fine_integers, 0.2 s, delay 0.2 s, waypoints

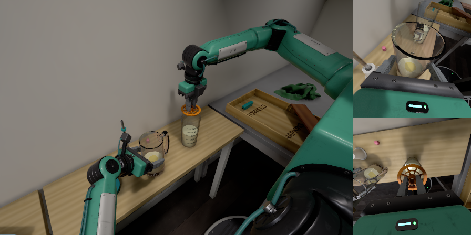R 543 -32 214, 0 -1 -100, 0 -100 1, 21. L 524 194 100, 18 -84 -50, -98 -21 1, 93. Base. Camera 144 412 641, 57 -52 -64, -66 -75 2
54263,-3150,21379,31362,-19,64,2055,52396,19444,9970,17819,-14302,10150,9333,0,0,0

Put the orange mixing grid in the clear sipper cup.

54284,-3157,21426,31408,-6,-17,1670,52276,19438,9945,17803,-14370,10235,11000,-4,-40,2
